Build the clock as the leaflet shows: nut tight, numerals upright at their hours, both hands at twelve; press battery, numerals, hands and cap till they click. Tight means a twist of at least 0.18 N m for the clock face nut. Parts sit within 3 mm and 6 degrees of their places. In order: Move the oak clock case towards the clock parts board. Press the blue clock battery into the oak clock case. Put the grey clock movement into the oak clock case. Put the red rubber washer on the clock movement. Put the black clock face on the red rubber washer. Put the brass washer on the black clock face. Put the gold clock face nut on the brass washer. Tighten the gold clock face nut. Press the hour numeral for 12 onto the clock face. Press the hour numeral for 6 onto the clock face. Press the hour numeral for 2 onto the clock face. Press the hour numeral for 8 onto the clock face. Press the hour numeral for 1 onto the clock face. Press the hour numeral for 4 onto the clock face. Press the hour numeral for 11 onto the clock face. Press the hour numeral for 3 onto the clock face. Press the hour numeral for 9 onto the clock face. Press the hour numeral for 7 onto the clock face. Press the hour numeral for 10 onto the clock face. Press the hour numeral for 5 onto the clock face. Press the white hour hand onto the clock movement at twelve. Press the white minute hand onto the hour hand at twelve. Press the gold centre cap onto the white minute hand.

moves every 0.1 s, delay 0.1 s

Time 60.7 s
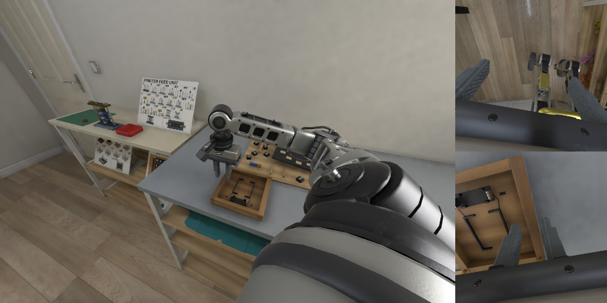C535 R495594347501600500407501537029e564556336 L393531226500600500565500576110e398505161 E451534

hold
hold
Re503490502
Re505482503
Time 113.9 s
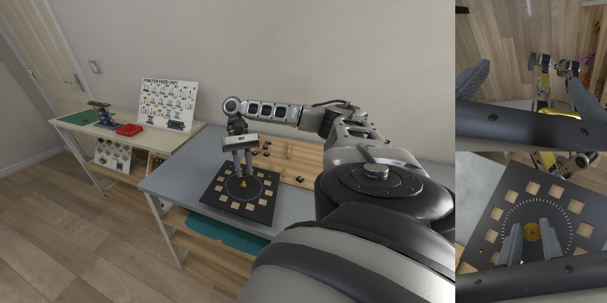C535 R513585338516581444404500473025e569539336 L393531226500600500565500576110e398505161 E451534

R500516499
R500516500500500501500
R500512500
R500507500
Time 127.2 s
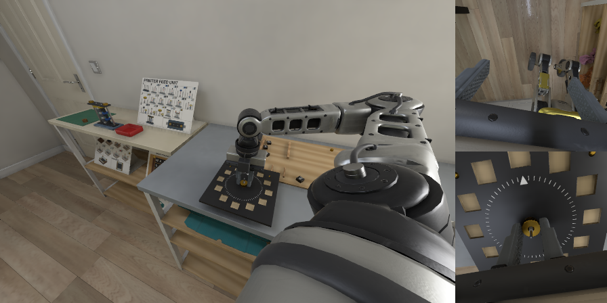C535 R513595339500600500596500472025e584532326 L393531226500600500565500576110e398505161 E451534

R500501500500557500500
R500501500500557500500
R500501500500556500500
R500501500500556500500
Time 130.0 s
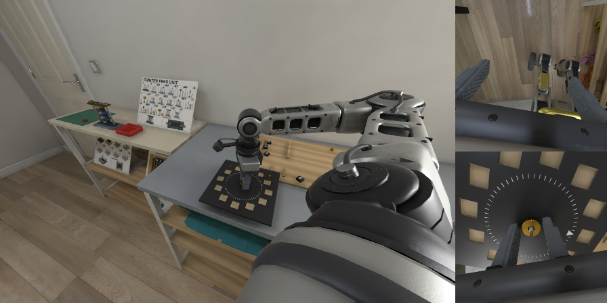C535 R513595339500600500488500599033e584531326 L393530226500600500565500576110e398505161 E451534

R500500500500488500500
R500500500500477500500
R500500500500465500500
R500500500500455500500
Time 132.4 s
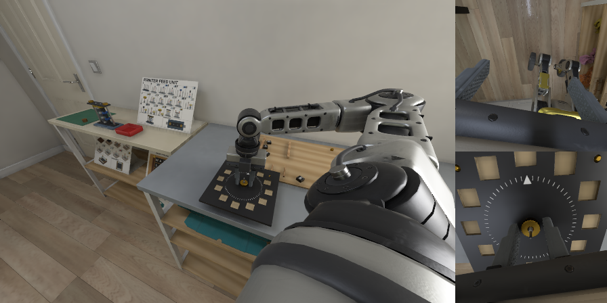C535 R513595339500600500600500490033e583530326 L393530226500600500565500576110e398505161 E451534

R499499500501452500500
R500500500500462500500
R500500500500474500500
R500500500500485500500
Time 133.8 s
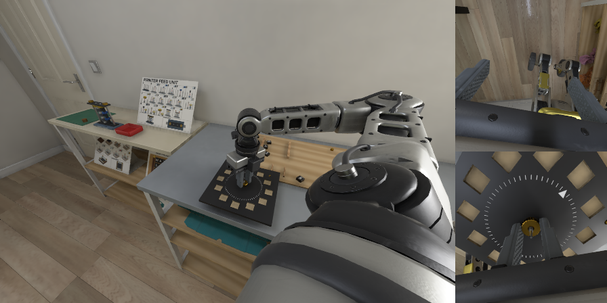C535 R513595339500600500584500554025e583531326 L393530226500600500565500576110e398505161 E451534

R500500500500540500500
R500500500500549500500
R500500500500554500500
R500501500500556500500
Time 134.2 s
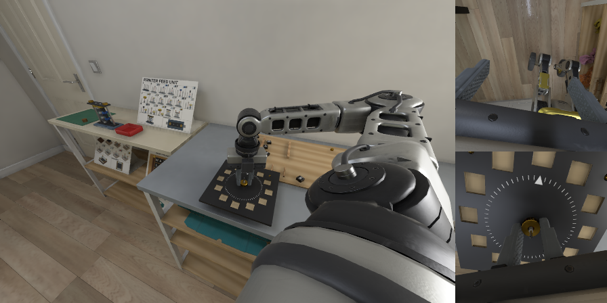C535 R513595339500600500600500492025e583531327 L393530226500600500565500576110e398505161 E451534

R501501500500556500500
R501501500500557500500
R501501500500557500500
R501501500500556500500
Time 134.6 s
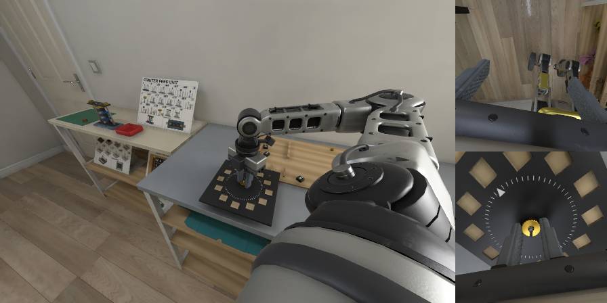C535 R513595339500600500559500419025e583530326 L393530226500600500565500576110e398505161 E451534

R501501500499556500500
R501501500499557500500
R501501500500557499500
R501501500500557499500
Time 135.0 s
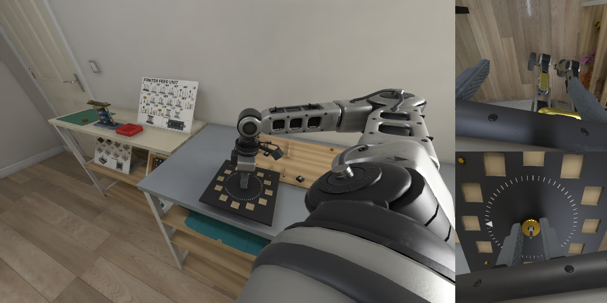C535 R513595339499600500478500403025e584530326 L393530226500600500565500576110e398505161 E451534

R501501500499557500500
R501501500500557500500
R501501499500556500500
R501501499499556500500
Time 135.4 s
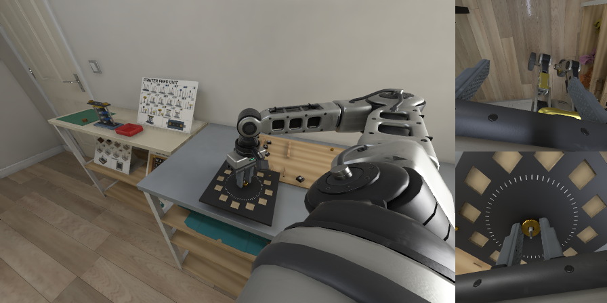C535 R513595340500600500411500453025e583530326 L393530226500600500565500576110e398505161 E451534

R500501499499557500500
R500501499499557499500
R500501500500556500500
R501501500500556500500e501502500
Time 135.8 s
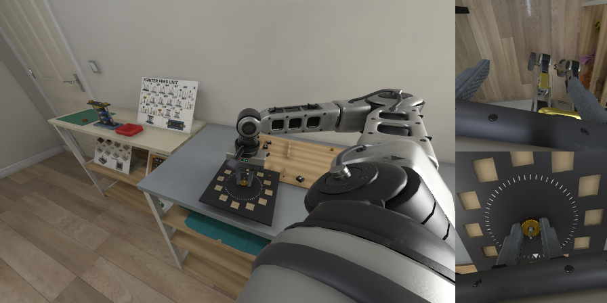C535 R513595339500600500407500537025e583530327 L393530226500600500565500576110e398505161 E451534

R500501500500556500500
R500501500500551500500
R500501500500544500500
R500501500500532500500
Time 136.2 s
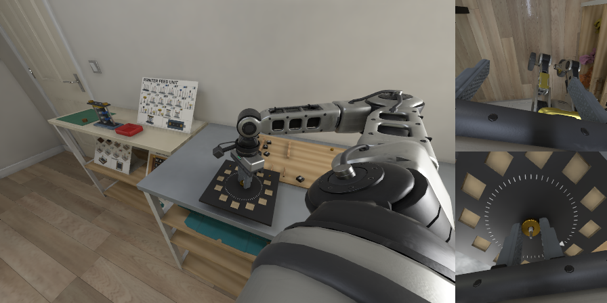C535 R513595339500600500461500592025e583531327 L393530226500600500565500576110e398505161 E451534

R500501500500521500500
R500501500500510500500
R500501500500503500500
hold
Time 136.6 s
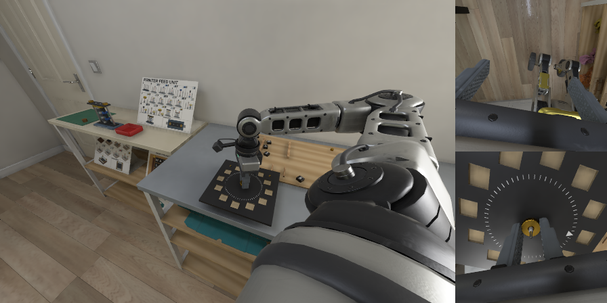C535 R513595339500600500487500599025e583530327 L393530226500600500565500576110e398505161 E451534

hold
R500501500500499500514
R500501500500499500508
hold
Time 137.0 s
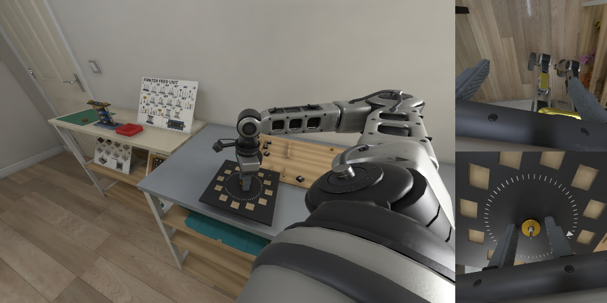C535 R513595339500600500487500599039e583530326 L393530226500600500565500576110e398505161 E451534

hold
hold
hold
R500500500500496500500
R500500500500489500500
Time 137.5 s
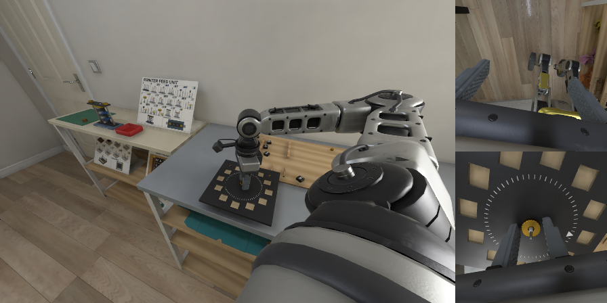C535 R513595339500600500486500599033e583530326 L393530226500600500565500576110e398505161 E451534

R500500500500477500500
R500500500500465500500
R500500500500456500500
R500499500500449500500
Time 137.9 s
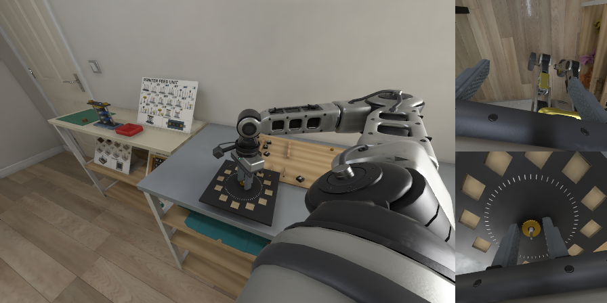C535 R513595339500600500447500585033e583530326 L393530226500600500565500576110e398505161 E451534

R500499500500444500500
R500500500500443500500
R500500500500443500500
R500500500500444500500
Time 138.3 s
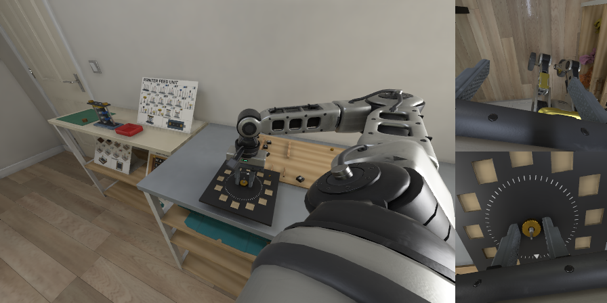C535 R513595339500600500402500518033e583530326 L393530226500600500565500576110e398505161 E451534

R500500500500444500500
R500500500500443500500
R500500501500443500500
R500500501500444500500
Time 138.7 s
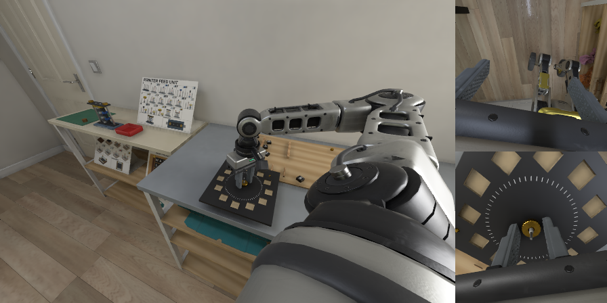C535 R513595339500600500423500437033e583530326 L393530226500600500565500576110e398505161 E451534

R500500500500444500500
R500500499500443500500e500503501
R500500500500443500500
R500500500500443500500
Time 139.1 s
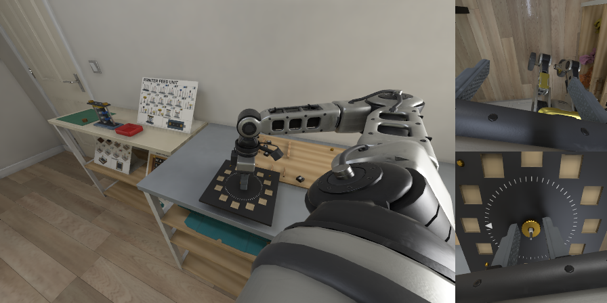C535 R513595339500600500497500400033e583530326 L393530226500600500565500576110e398505161 E451534

R500500500500443500500
R500500500500444500500
R500500500500444500500
R500500500500443500500
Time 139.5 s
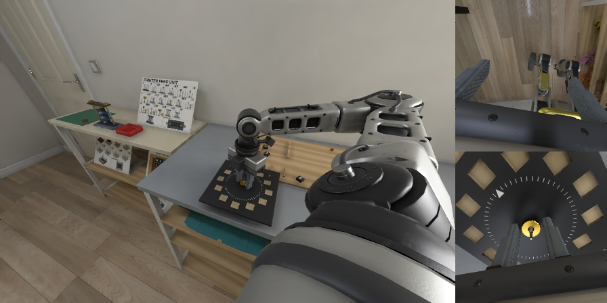C535 R513595339500600500566500425033e583531327 L393530226500600500565500576110e398505161 E451534

R500500500500443500500
R500500500500444501500
R500500500500447501500
R500500500501452500500
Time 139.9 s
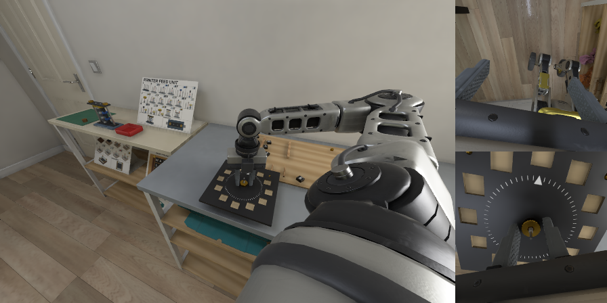C535 R513595339500600500599500512033e583530327 L393530226500600500565500576110e398505161 E451534

R500500500501462500500
R500500500500474500500
R500500500500485500500
R500500500500494500500
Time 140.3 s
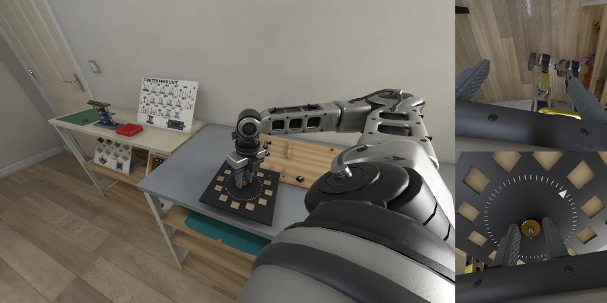C535 R513595339500600500581500558033e583530326 L393530226500600500565500576110e398505161 E451534

R500500500500499500467
hold
hold
hold
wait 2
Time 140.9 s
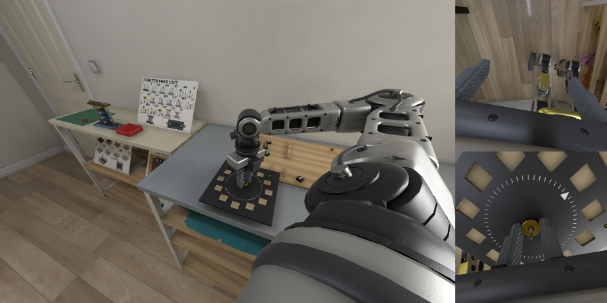C535 R513595339500600500579500561025e583530327 L393530226500600500565500576110e398505161 E451534

R500500500500508500500
R500500500500517500500
R500500500500529500500
R501500500500540500500
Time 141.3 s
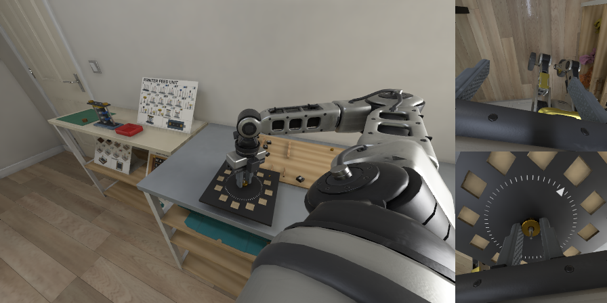C535 R513595339500600500589500545025e583530327 L393530226500600500565500576110e398505161 E451534

R501500500500549500500
R500500500500554500500
R500500500499556500500e501504501
R500500500499556500500
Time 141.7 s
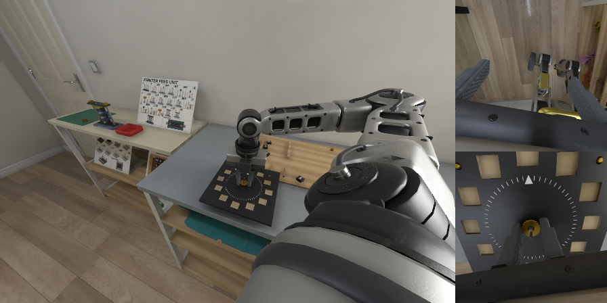C535 R513595339500600500596500472025e583530326 L393530226500600500565500576110e398505161 E451534

R500500500500556500500
R500500500500557499500
R501500500500557500500
R501500500500557500500
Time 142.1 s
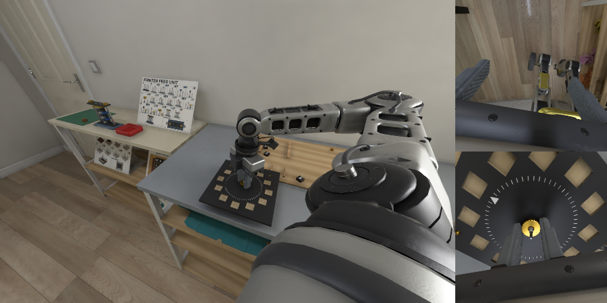C535 R513595339500600500541500409025e583531327 L393530226500600500565500576110e398505161 E451534

R500500500500557500500
R500500500499556500500
R500501500500556500500
R500501500500557500500
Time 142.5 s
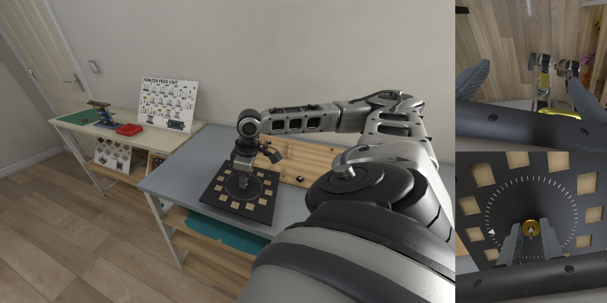C535 R513595339500600500458500409025e583531326 L393530226500600500565500576110e398505161 E451534

R501500499500557500500
R501500499499557500500
R500501500499556500500
R500501500500556500500
